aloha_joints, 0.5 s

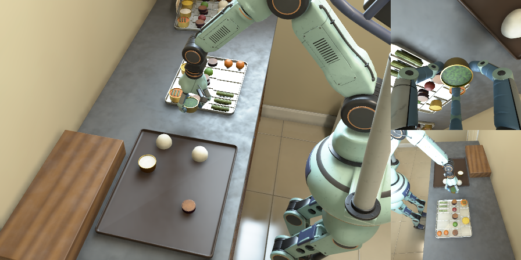R joints -1 30 103 -7 33 -11, 519 -8 87, 13 -7 -99, 95 30 10, 52, tips 0 -33 147, 30 18 147, -29 17 147. Torso joints 291. Base. Camera 55 933 1067, 29 -62 -73, -91 -42 -1
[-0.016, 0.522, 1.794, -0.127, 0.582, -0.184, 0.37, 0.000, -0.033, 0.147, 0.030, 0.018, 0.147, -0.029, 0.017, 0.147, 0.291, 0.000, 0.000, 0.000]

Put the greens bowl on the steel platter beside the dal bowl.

[0.193, 0.651, 1.540, -0.034, 0.691, -0.466, 0.26, 0.000, -0.024, 0.144, 0.021, 0.012, 0.143, -0.020, 0.011, 0.144, 0.291, 0.000, 0.000, 0.000]
